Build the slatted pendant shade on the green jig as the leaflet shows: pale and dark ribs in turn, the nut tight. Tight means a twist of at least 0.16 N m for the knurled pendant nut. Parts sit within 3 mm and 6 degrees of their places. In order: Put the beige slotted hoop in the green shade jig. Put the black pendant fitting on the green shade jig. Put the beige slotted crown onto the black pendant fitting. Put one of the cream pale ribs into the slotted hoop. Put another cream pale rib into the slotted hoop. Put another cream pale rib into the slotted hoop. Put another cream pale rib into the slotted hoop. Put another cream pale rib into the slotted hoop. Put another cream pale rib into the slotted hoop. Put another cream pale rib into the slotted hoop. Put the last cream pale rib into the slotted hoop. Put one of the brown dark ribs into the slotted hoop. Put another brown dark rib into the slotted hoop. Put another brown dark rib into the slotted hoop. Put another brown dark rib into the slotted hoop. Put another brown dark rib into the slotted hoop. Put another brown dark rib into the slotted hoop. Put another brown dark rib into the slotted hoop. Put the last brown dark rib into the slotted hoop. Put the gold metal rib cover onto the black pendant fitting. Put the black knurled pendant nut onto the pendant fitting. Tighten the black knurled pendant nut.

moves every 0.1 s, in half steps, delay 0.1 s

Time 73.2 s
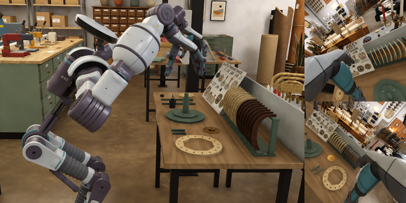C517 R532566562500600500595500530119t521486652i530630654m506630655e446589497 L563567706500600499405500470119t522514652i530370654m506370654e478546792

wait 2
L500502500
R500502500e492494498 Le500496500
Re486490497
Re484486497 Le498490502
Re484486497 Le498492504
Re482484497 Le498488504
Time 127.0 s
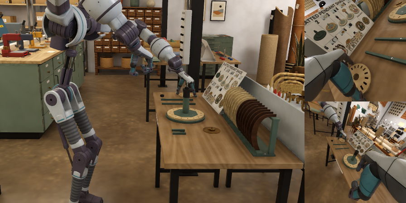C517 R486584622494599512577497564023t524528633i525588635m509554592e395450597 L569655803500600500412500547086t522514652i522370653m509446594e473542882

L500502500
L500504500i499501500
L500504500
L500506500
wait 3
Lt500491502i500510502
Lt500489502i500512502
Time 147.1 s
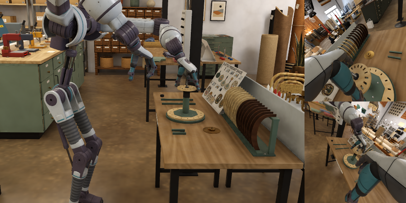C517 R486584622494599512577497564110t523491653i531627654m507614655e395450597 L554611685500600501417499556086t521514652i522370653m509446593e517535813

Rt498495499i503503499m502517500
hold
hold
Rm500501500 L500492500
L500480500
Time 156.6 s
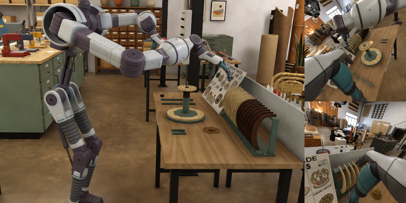C517 R601597688535593509559485421119t521486652i534630653m509630655e475570632 L515584749500600501417499556086t521514652i522370653m509446593e478522878

R523490511508534494500e531468543
R520488508506532490500e526470538
R516488505506530490500e523474536
R516486505506528490500e521476532
R515488503506526490500e518478531
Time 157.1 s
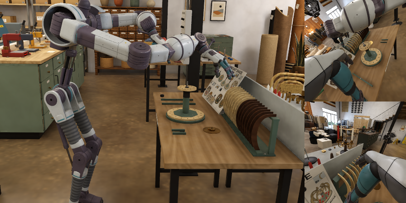C517 R607594690544590504532488406119t521486652i534630653m509630655e483562643 L515584749500600501417499556086t521514652i522370653m509446593e478522878

R513488503503524489500e516480528
R510484502502522490500e514480527
R508488503502520490500e513482525
R509486500502518490500e511482521
R507488501503514492500e510486520
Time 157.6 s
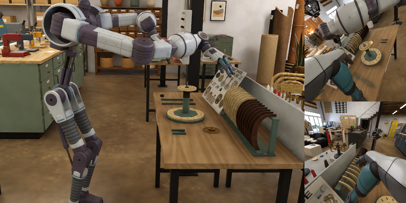C517 R611590690553585496509490401119t521486652i534630653m509630655e488556651 L515584749500600501417499556086t521514652i522370653m509446593e479522878

R504490500504512494500e508488516
R504490500502512495500e507488514
R504492500500510496500e506492512
R503494501500508496500e505494511
R502494499500506496500
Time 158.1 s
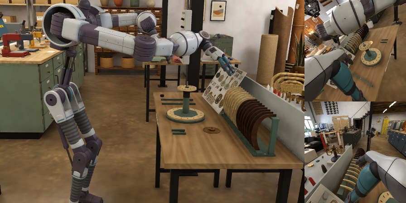C517 R612588690556582493499491400119t521486652i534630653m509630655e489554654 L515584749500600501417499556086t521514652i522370653m509446593e479522878

hold
R500502500
hold
hold
hold
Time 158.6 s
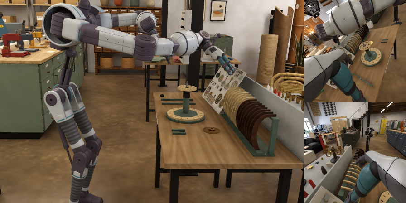C517 R612587690557581491497491400119t521486652i534630653m509630655e490553655 L515584749500600501417499556086t521514652i522370653m509446593e478522878

hold
R500510500t500508502i500494501m500497500
R500522500t500512502i500490501m500493500
R500544500t500513501i500489501m500490500
R500560500t500512500i500490500m500490500
R500570500t500510500i500490500m500490500e494530505
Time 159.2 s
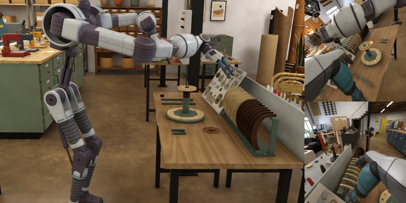C517 R612595690557582492497491400097t521501654i534617655m509620655e489558656 L515584749500600501417499556086t521514652i522370653m509446593e478522878

R499568498t500510500i500489500m500490500e495526507
R500550500t500510500i500489500m500489500
R498532501t500510500i500490500m500489500
R498514501t500509500i500490500m500489500
R500504500t500509500i500490500m500489500
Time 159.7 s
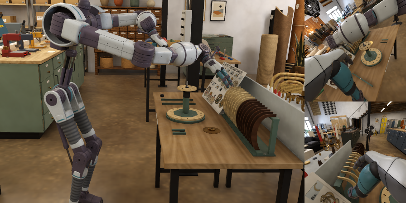C517 R612607690557582491497491400068t521515654i534601655m509605655e488563658 L515584749500600501417499556086t521514652i522370653m509446593e478522878

Rt500508500i500489500m500489500
Rt500508500i500489500m500489500
Rt500509500i500489500m500489500
Rt500510500i500489500m500490500
Rt500510500i500494500m500490500
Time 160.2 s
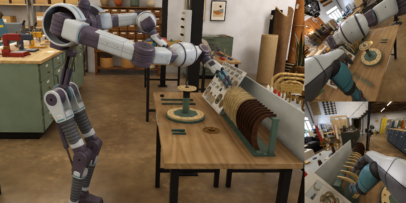C517 R612607690557582492497491400034t521530654i534582655m509585655e488563658 L515584749500600501417499556086t521514652i522370653m509446593e478522878

Rt500511500i500494500m500494500
Rt500504500i500496500m500494500
Rt500504500m500495500
Rt500504499i500497499m500497499
Rt501510497i499495498m500496498
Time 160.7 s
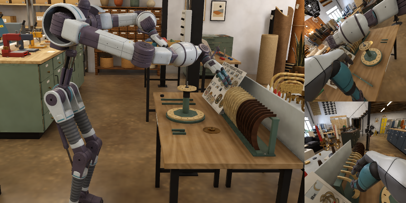C517 R612607690557582492497491400016t521540654i534575655m509576655e488563658 L515584749500600501417499556086t521514652i522370653m509446593e478522878

Rt500501500i500499500m501500500
Ri500502501
Rm500501501
Ri500501500
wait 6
R502506499
R505512497
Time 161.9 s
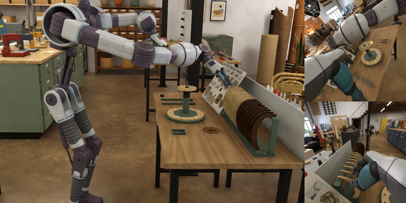C517 R612607690557581492497491400014t521541653i533575654m509575655e488563658 L515584749500600501417499556086t521514652i522370653m509446593e478522878

R512520496499500498500
R514526497
R516528501
R515526503
R512518505
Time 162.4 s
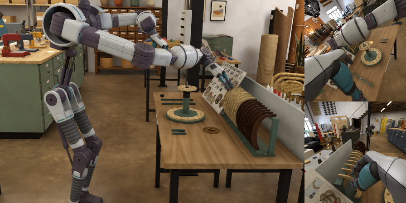C517 R616613690558581491497491400014t521541653i533575654m509575655e488565663 L515584749500600501417499556086t521514652i522370653m509446593e478522878

R506512504
R503504501
hold
hold
hold
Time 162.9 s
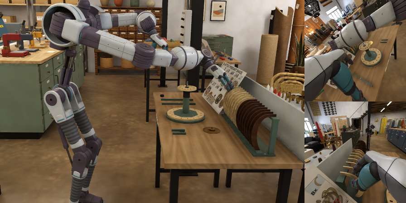C517 R617614690558581491497491400014t521541653i533575654m509575654e488566664 L514584749500600501417499556086t521514652i522370653m509446593e478522878

Rt500506500i498497500m498501500
Rt500507500m498496500
Rt501508499i498497500
Ri498496500
Ri499496499
Rt500504499i499495499m500499500
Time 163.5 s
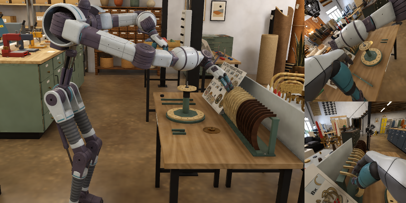C517 R617615690558581491497491400003t522548653i531572655m507572655e488566664 L515584749500600501417499556086t521514652i522370653m509446593e478522878

R500500500t500505498i499493498
Rt500506498m500499500
Rt500507498i499492497
Rt500509497
Rt501510497m500499500
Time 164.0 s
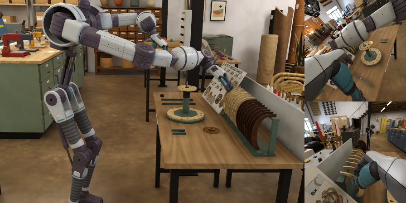C517 R617615690558581491497491400002t521548653i529570655m507571655e488566664 L515584749500600501417499556086t521514652i522370653m509446593e478522878

hold
hold
R500498500
R500494500
R500488500
R500484500
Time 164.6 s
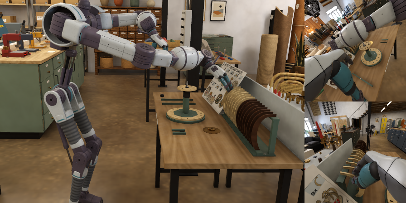C517 R617614690558581491497491400001t521549653i529570655m507571655e488566664 L515584749500600501417499556086t521514652i522370653m509446593e478522878

R500482500
R500484500e504486494
R500488500t500502500i500493498m500497500
R500492500t501503499i500494498
Rt501505499m499496499
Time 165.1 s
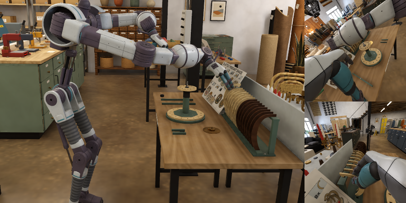C517 R617610690558581491497491400002t521548653i529569654m507572656e489563663 L515584749500600501417499556086t521514652i522370653m509446593e478522878

Rt502508498
Rt503511496m499496499
hold
hold
hold
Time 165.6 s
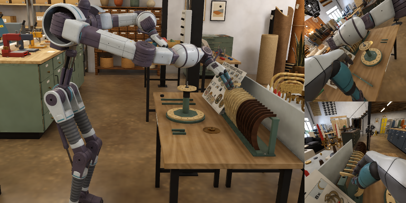C517 R617610690558581491497491400001t521549653i529569654m506570656e489563663 L515584749500600501417499556086t521514652i522370653m509446593e478522878

R482492496503500501500
R464482491506500504500
R443472482510498506500
R434464476513494507500
R438460462511486508500e466494394
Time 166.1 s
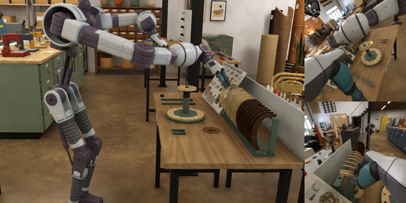C517 R610607689556582495498495400000t521548653i529569654m505569656e487564654 L515584749500600501417499556086t521514652i522370653m509446593e478522878

R452458450509474509500e459484389
R470460437505462506500e449480382
R486458429505452504500e441478380
R495460420504444503500e435476381
R500458417503440501500e431474387
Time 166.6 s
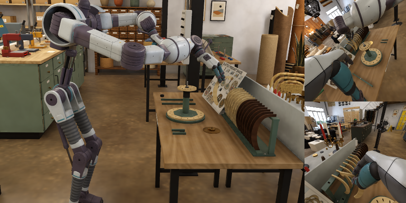C517 R599597677551585514524501403000t521549653i529569654m505569656e475560625 L515584749500600501417499556086t521514652i522370653m509446593e478522878

R498456420502438499500e428472400
R491460430502438499500e430474412
R480460443502438499500e433476422
R465468462502440499500e436480432
R448472482502440499500
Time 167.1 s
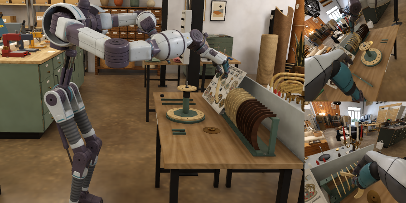C517 R596586659535586537571502430000t521549653i529569654m505569656e458553601 L515584749500600501417499556086t521514652i522370653m509446593e478522878

R438476498504438498500
R439494509503438501500
R449512515503438501500
R466528517503438501500
R478544518503438501500
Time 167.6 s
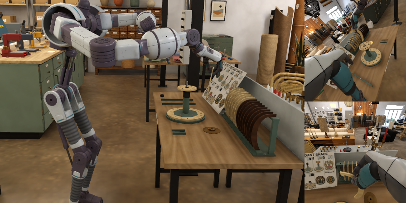C517 R580584660508586551598502482000t521549653i529569654m505569656e445553590 L514584749500600501417499556086t521514652i522370653m509446593e478522878

R484552522503438501500
R484554522503440501500
R482554523503440501500
R483554524503440501500e549526551
R483552524501440502500
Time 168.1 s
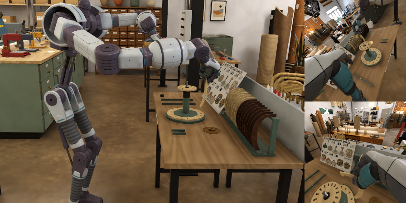C517 R574596664483585549595502531000t521549653i529569654m505569656e451561597 L515584749500600501417499556086t521514652i522370653m509446593e479522878

R487548522501446502500
R489538517501458502500
R492526511501472502500
R496510505
R498502501498496501500
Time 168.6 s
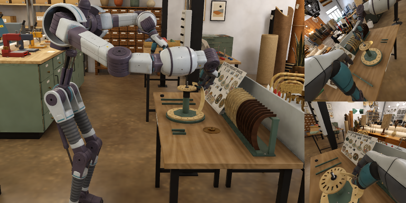C517 R570607669463585538574501568000t521549653i529569654m505569656e462565610 L515584749500600501417499556086t521514652i522370653m509446593e478522878

hold
hold
R501502502
hold
hold
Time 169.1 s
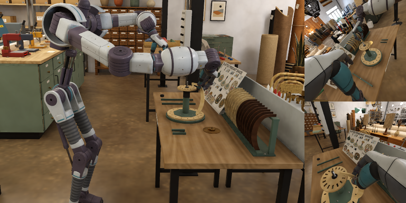C517 R570607669463585537573502568000t521549653i529569654m505569656e463565610 L515584749500600501417499556086t521514652i522370653m509446593e478522878

hold
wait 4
R500502500502500499500
hold
R497504499503500496500
R497504499504500495500
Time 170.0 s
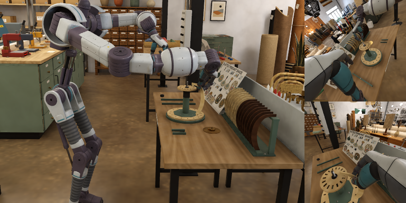C517 R570608669463585538573501568000t521549653i529569654m505569656e463565610 L515584749500600501417499556086t521514652i522370653m509446593e478522878

R498506496506500495500
R500504496507500496500
R498504496507500496500
R497508499506500495500
R499508498506500495500
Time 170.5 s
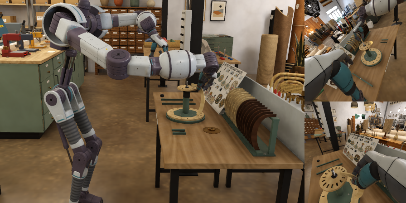C517 R570609669468584543573494568000t521549653i529569654m505569656e460569609 L515584749500600501417499556086t521514652i522370653m509446593e478522878

R499504498506498495500
R499504498507498496500
R497508499505500497500
hold
R500502500
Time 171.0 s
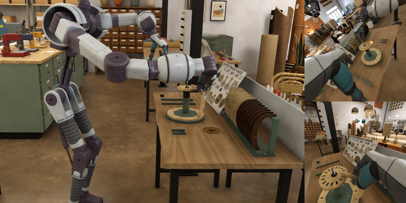C517 R569611668470583547572488568000t521549653i529569654m505569656e458571609 L515584749500600501417499556086t521514652i522370653m509446593e478522878

hold
hold
hold
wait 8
R501500497
hold
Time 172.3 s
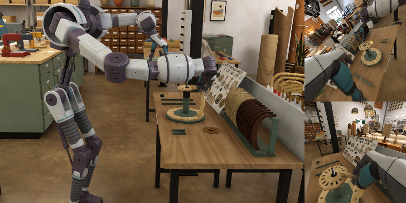C517 R570611668470583547572488568000t521549653i529569654m505569656e458572609 L515584749500600501417499556086t521514652i522370653m509446593e478522878

R499498498500502500500
R500498500
hold
hold
hold
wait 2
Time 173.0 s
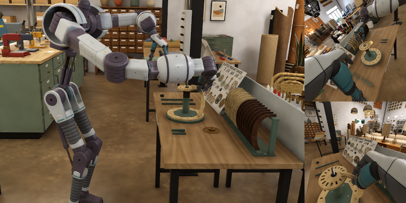C517 R570611668471583547573488567000t521549653i529569654m505569656e458572609 L515584749500600501417499556086t521514652i522370653m509446593e478522878

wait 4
R500502500
R500504500
R500504500
R500502500
R500502500
R500504500
R500504500
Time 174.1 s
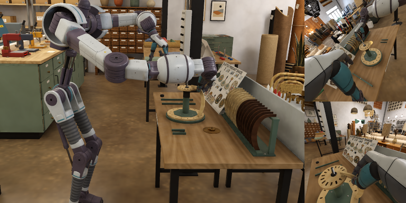C517 R570611668471583547573488567000t522549653i529569654m505569656e458572609 L515584749500600501417499556086t521514652i522370653m509446593e478522878

R500506500
hold
R500508500
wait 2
Rt499502500
Rm500496499
